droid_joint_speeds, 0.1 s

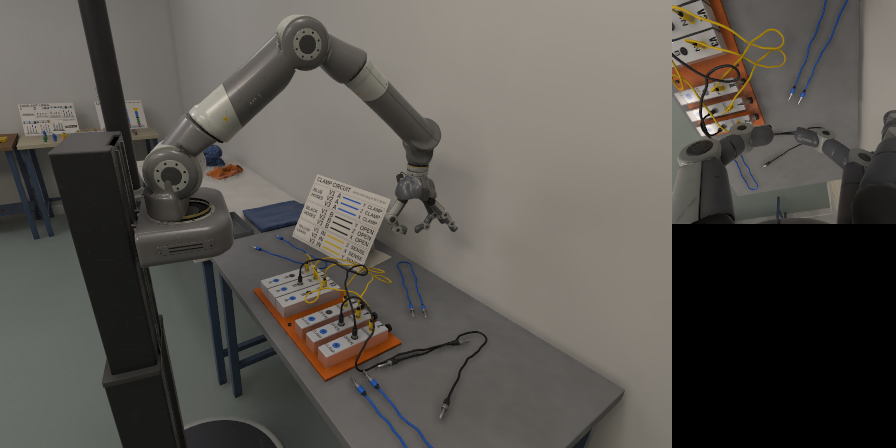R joints 9 42 8 88 -23 59 -10, 674 -38 1144, 0 0 -100, 100 -9 0, 25, tips 0 -25 158, 30 125 157, 0 23 160, -30 125 157. Torso joints 990. Base. Camera 83 -899 1619, 35 84 -41, 93 -37 3

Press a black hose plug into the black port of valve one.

[0.19, 0.19, 0.08, -0.30, -0.26, 0.18, -0.84, 0.84, 0.000, 0.000, 0.000, 0.000, 0.000, 0.000, 0.000, 0.000, 0.000, 0.000, 0.000, 0.000, 0.000, 0.000, 0.000, 0.00]
